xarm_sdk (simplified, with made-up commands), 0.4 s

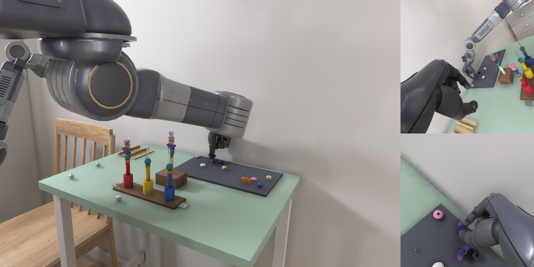R 722 -88 30, 0 14 -99, 97 25 4, 0, tips 15 36 124, 16 55 126, 6 44 70, -10 40 62, -21 39 56. L 400 184 242, 25 -36 -90, -51 74 -44, 14, tips 15 -27 125, 15 -68 126, 6 -44 74, -10 -40 66, -22 -39 60. Base. Camera -215 -558 391, 84 47 -26, 49 -87 2
right.set_servo_cartesian([722.3, -87.8, 30.4, 177.9, -7.7, 104.6])
right.set_gripper_position(0)
right.move_thumb(14.9, 36.1, 124.5)
right.move_index(16.1, 55.3, 125.8)
right.move_middle(6.1, 43.5, 70.1)
right.move_ring(-9.7, 40.1, 62.3)
right.move_little(-20.5, 39.0, 55.9)
left.set_servo_cartesian([399.5, 184.2, 242.0, -154.0, 0.2, -145.2])
left.set_gripper_position(124)
left.move_thumb(15.2, -26.6, 124.7)
left.move_index(15.1, -67.7, 125.5)
left.move_middle(6.2, -43.6, 73.7)
left.move_ring(-9.8, -40.1, 66.2)
left.move_little(-21.6, -38.9, 59.7)
base.move(0.0, 0.0, 0.0)

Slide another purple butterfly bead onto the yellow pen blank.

right.set_servo_cartesian([672.0, -84.2, 87.1, 177.8, -8.1, 103.7])
right.move_thumb(16.1, 48.5, 120.7)
right.move_index(18.1, 43.3, 121.3)
right.move_middle(6.1, 43.5, 66.2)
right.move_ring(-9.6, 40.1, 58.2)
right.move_little(-20.5, 39.6, 52.9)
left.set_servo_cartesian([399.2, 184.2, 242.1, -154.1, 0.2, -145.2])
left.set_gripper_position(123)
left.move_thumb(15.4, -26.6, 124.7)
left.move_index(14.9, -67.3, 125.4)
left.move_middle(6.1, -43.0, 73.8)
left.move_ring(-9.8, -39.9, 65.9)
left.move_little(-21.5, -39.0, 59.8)
